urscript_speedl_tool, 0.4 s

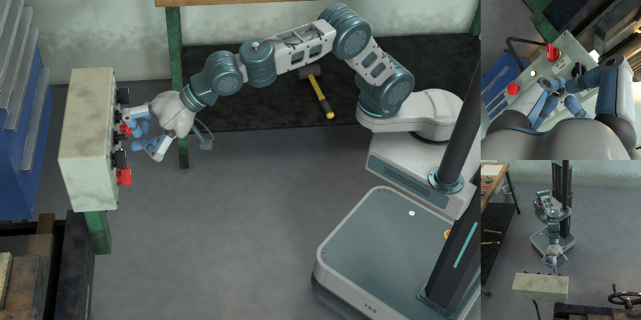R -220 970 944, -75 64 -16, -63 -76 -14, 3, tips 0 -1 158, 21 0 125, 0 21 124, -21 0 125. Camera 1129, 1 73 68, 100 -1 0

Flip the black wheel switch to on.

speedl(in_tool([-0.026, 0.038, 0.041, 0.00, 0.00, 0.00]), a=5)
rq_move(251)
set_thumb([0.000, 0.002, -0.003])
set_index([0.000, 0.000, 0.000])
set_middle([0.000, 0.000, 0.000])
set_ring([0.000, 0.000, 0.000])
